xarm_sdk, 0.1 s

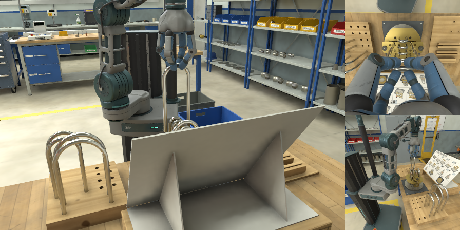R 385 193 387, -1 0 -100, 39 92 -1, 16, tips 0 -17 156, 17 0 156, 0 18 157, -18 0 157. Base. Camera 1240 204 561, -93 -3 -37, -2 100 -2
arm.set_servo_cartesian([385.2, 193.2, 386.6, -179.6, -0.5, 156.9])
arm.set_gripper_position(83)
arm.move_thumb(0.0, -17.1, 156.2)
arm.move_index(17.2, 0.0, 156.4)
arm.move_middle(0.0, 17.7, 156.6)
arm.move_ring(-17.7, 0.0, 156.7)
base.move(0.0, 0.0, 0.0)

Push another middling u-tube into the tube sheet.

arm.set_servo_cartesian([418.4, 206.4, 385.0, -179.8, -0.2, 156.8])
arm.set_gripper_position(4)
arm.move_thumb(0.0, -0.1, 147.2)
arm.move_index(-9.5, 0.0, 139.5)
arm.move_middle(-1.0, -9.3, 139.6)
arm.move_ring(10.1, 0.0, 139.3)
